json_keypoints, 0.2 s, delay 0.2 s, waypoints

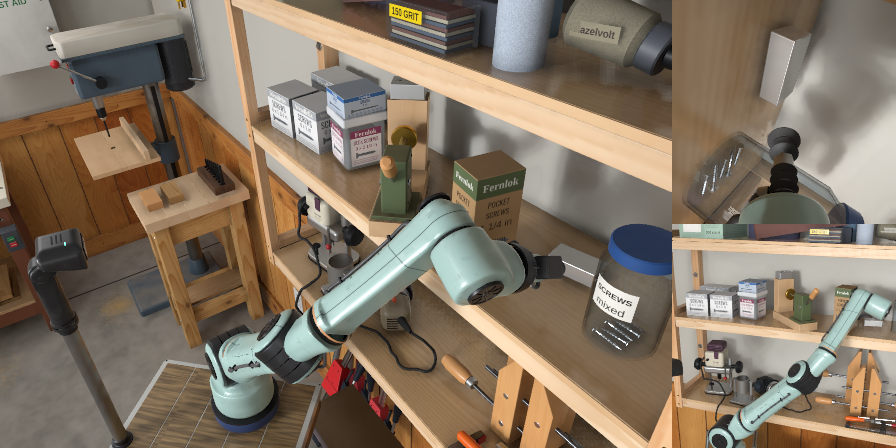R 149 -712 1603, 63 -65 -43, 64 12 76, 40. Camera -533 -572 2136, 79 23 -56, 24 -97 -7
{"arm": {"points": [72.9, -634.7, 1653.9, 129.6, -716.0, 1579.9, 168.0, -708.6, 1625.4]}}

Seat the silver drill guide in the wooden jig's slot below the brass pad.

{"arm": {"points": [73.4, -645.4, 1649.4, 142.8, -716.7, 1575.9, 170.1, -719.9, 1629.2]}}
